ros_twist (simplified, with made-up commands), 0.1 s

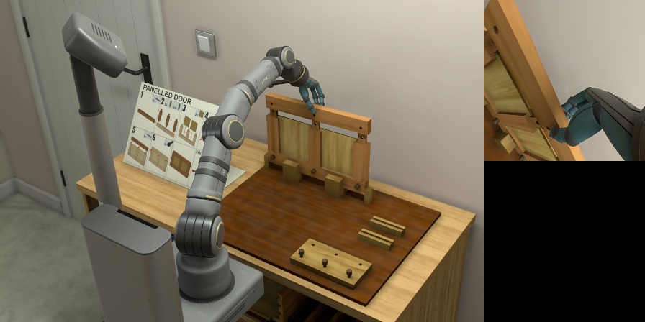R 654 39 278, -5 -39 -92, 100 5 -7, 16, tips 12 19 104, 19 48 105, 5 47 105. Base. Camera -887 -927 1269, 65 53 -54, 60 -80 -6

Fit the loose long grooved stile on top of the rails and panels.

twist: {linear: {x: -0.003, y: -0.004, z: -0.003}, angular: {x: 0.00, y: 0.00, z: 0.00}}
gripper: {position: 0.002}
thumb: {thumb_x: 0.000, thumb_y: 0.000, thumb_z: 0.000}
index: {index_x: 0.000, index_y: 0.000, index_z: 0.000}
middle: {middle_x: 0.000, middle_y: 0.000, middle_z: 0.000}
cmd_vel: {linear: {x: 0.000, y: 0.000}, angular: {z: 0.00}}
